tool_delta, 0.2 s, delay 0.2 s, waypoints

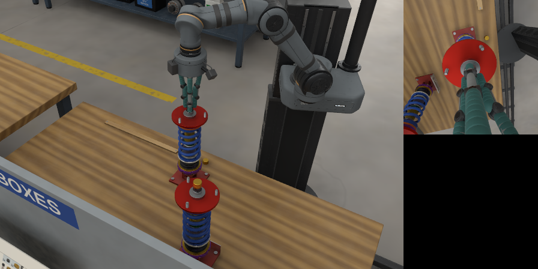R -20 805 1093, 0 100 0, 0 0 100, 18. Base. Camera 1159, 2 65 76, 100 -2 0

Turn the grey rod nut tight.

R500500498500500603495 B500499500
